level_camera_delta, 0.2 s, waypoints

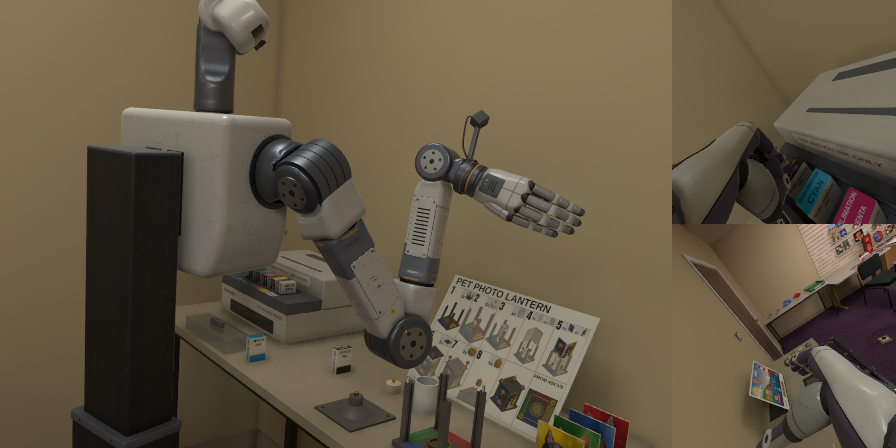R 387 109 1058, 93 36 10, 11 0 -99, 96, tips 15 -12 123, 21 106 124, 4 106 125, -13 107 122, -28 104 102. L -222 463 2009, 6 94 34, 8 33 -94, 0, tips 21 -44 81, 16 -52 126, 6 -43 74, -10 -40 66, -22 -39 60. Base. Camera 632, 1 15 99, 100 -7 0

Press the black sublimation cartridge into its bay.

R500500506499500500500 L495490496497500502500t500500500i502509497m500500500r500500500l500500500 B500500500
